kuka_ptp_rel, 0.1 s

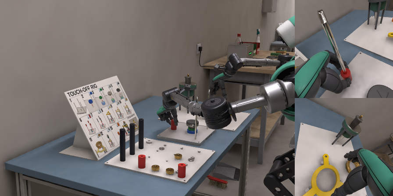R joints 91 67 -79 125 -127 96 -92, 487 -262 137, 0 0 -100, 83 -56 0, 96, tips 15 -12 123, 21 106 124, 4 106 125, -13 107 122, -28 104 102. L joints 75 28 -70 72 84 -50 13, 619 9 45, -20 -36 -91, -87 50 -1, 20, tips 16 -28 124, 24 -64 125, 6 -63 125, -10 -43 55, -22 -42 51. Torso joints 226. Base. Camera -87 1592 587, 46 -86 -24, -88 -47 1

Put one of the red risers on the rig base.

L: GRIP(5.4)
L: SET_thumb({thumb_x -0.4, thumb_y 5.1, thumb_z 2.1})
L: SET_index({index_x -0.3, index_y -1.3, index_z -0.2})
L: SET_middle({middle_x 1.0, middle_y -2.4, middle_z 1.1})
